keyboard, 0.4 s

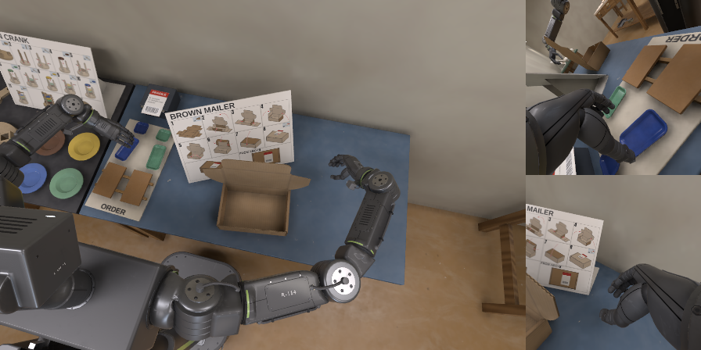R 238 907 367, -50 86 6, 0 -7 100, 28, tips 13 19 104, 18 60 105, 4 60 105, -10 60 103, -23 62 92. L -528 1009 526, 6 99 12, -89 0 45, 73, tips 13 3 105, 18 -82 105, 3 -82 106, -10 -82 102, -23 -82 89. Base. Camera 1098, 1 93 36, 100 -1 0

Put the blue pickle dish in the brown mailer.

L> a4 f68 w4 x3 thumb 0 -2 0 index 0 3 0 middle 0 2 0 ring 0 2 0 little 0 11 3
